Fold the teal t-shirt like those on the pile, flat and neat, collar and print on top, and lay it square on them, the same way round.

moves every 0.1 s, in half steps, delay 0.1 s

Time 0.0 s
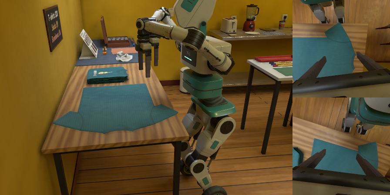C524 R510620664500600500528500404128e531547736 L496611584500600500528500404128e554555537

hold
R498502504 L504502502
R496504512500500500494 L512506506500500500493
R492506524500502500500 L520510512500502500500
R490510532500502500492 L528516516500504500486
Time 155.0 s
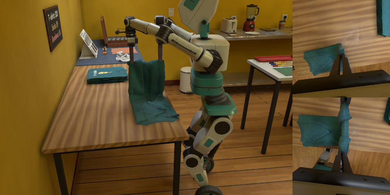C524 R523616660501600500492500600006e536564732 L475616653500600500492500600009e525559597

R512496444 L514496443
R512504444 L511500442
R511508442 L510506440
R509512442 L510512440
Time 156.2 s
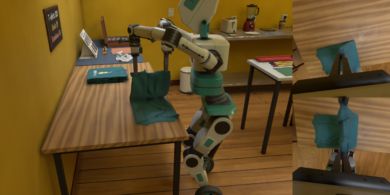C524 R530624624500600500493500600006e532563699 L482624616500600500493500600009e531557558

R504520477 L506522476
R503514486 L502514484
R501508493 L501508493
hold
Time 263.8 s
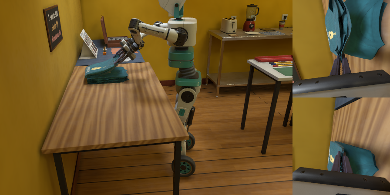C524 R427646795423562487562578511007e530588857 L436646742423563487562578510007e481561688

R521532503502500495500 L521532503502498495500
R518526504502500495500 L520528503502498495500
R515522503500500496500 L515522503500500496500
R513518503500498496500 L513518503500500496500
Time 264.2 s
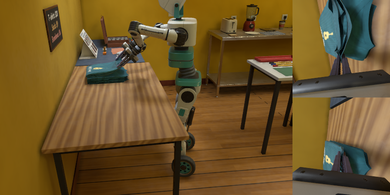C524 R431652796425565488564576511007e532591858 L440652743425565487564576511007e481565690

R509514500 L510514502
R505510502501500497500 L505508502501500497500
R504506500 L503504501
R502502499
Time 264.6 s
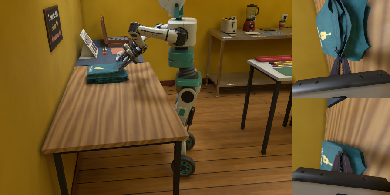C524 R433655796427567487566575512007e533592858 L442655743427567488566574512007e481567691

hold
hold
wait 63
R503502501 L503504501
R504506500 L504508500
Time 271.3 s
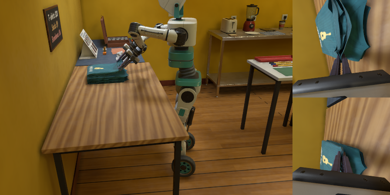C524 R433656796427567488566574512007e533592858 L443656743427567488566574512007e481567691

R509510500499500498500 L509510500
R512514501 L513514503
R513514500e511518503 L513516503
R513516500e513520504 L513516503
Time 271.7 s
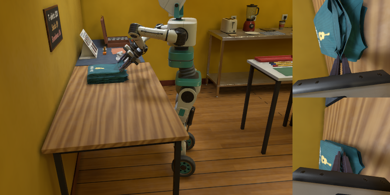C524 R435658796427567487566574512007e534593859 L445659744427568488567574511007e481569692

R513516503501500497500e507514501 L513516503501500497500
R513516503e505506502 L513516503
R512516501500500496500 L513516503500500496500
R512516501 L513514503
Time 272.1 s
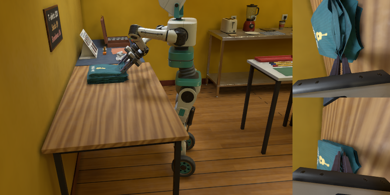C524 R438662797428568487567573512007e535597859 L447662744428568488567573512007e481571694

R512514501500500496500 L510512502500500496500
R510512502 L507512501
R507508501501500497500 L507508501501500497500
R504506500501500497500 L505506502501500497500
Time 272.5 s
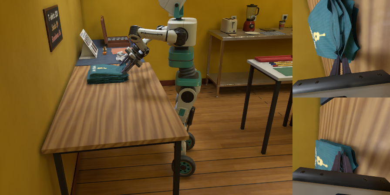C524 R440664797429570487569572512007e536597859 L449664745429570488569572512007e481573694

hold
hold
hold
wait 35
R498498501502500499506 L499498498502500499506
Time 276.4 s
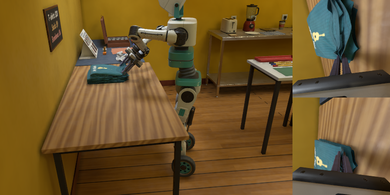C524 R440665797430570488569571512007e536597859 L450665745430570488569571512007e481573694

R497496499502500499513 L497496499500500500513
R496496500 L496496500
R496496500500500500518 L496494500500500500510
R497494499 L495494498502500499500
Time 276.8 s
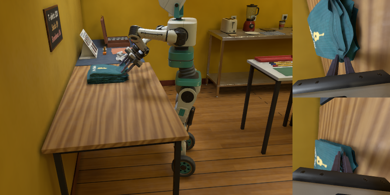C524 R440664797430571488570571512011e535597859 L449664745430570488569571512025e481573694

R496494497500502500507 L497496499501500497504
R499496498
R503498501499500498503 L503498501
R508500503 L507498501
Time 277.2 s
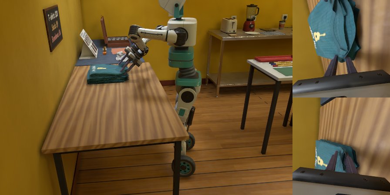C524 R439663797430571489570571512032e535597859 L448663744431571488570570512029e480572693

R513500503 L513498503500500500504
R515500503 L515500503
R517500503500500500503 L517502503
R517500503 L519500502
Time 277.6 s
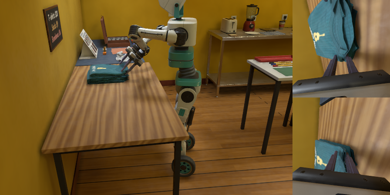C524 R442663797431571488570570512035e537597860 L451663745431571488570570512033e481572694

R517500503 L519500502500500500503
R519498502502500499500 L518500504
R520498503 L520500503
R521500505 L521500503
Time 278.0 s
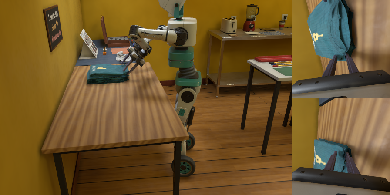C524 R446663798431571489570570512035e539597861 L455663746431571488570570512036e481572695

R522502504499500498503e513494509 L522500504
R521500503e511490508 L521498505501500497500
R520498503501500497504 L520498503501500497503
R517498503 L517498503500500496500
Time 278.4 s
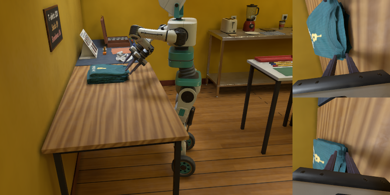C524 R451663799431572489571570512039e542595863 L460663746431572489571569512036e481573697

R515498503502500495500 L517498503501500493504
R515492503502500490500 L514492502502500490500
R514484502503500487503 L513484503502500490506
R512476501503500487500 L513478503501500488500
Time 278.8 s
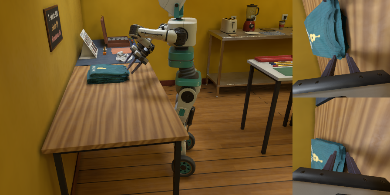C524 R454661799435576490574565513042e543594864 L463661747436576489575565513042e481572696

R512472501503500487500 L513472503503500487500
R512468501501500488500 L510466502503500487500
R509464500501500488503 L509464500501500488500
R507468501502500490500 L507468501502500490500
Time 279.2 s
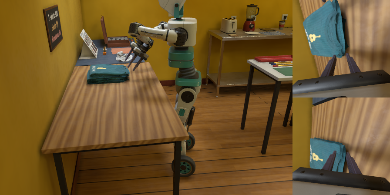C524 R457656799442581491579559514042e542589864 L466656747442581491580559514042e481567691

R505474502502500490500 L505474502503500492503e502478486
R503480501501500493500 L503478501502500495500
R503484501500500496500 L503484501500500496500
hold
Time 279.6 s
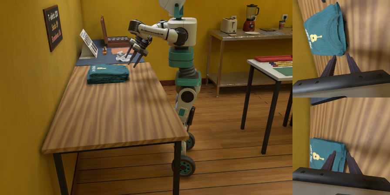C524 R458649800448585491583553514045e541585864 L467649748447585492583553514043e481563688

R500498500
hold
L500500500
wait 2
R496498500503498501500 L497498499503498501500
R493496499505494502500 L492496497504496500500
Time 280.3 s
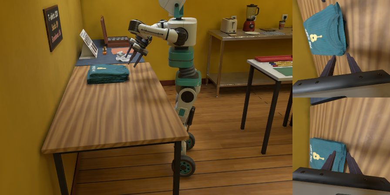C524 R458649800448585491584553514045e540585864 L467649748448585492584553514045e481562687

R488494499506492504500 L487494497505494502500
R485492501507488505500e494490496 L483492497508492503500
R481492498510484506500 L479490497511490503500
R478490496513482507500 L475490495513490503500
